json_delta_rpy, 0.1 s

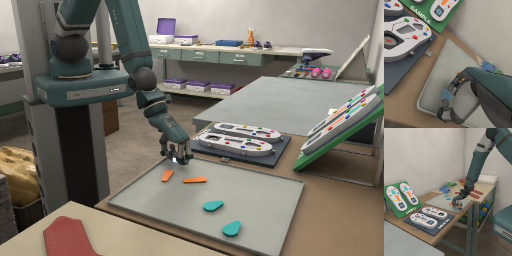R 531 93 9, -5 -1 -100, 99 16 -5, 13, tips 17 26 107, 17 66 108, 6 43 68. Camera 1171 -352 388, -74 58 -34, 62 79 0

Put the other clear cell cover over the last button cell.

{"arm": {"position": {"x": -0.2, "y": 1.5, "z": 6.0}, "grip": 0.11}}
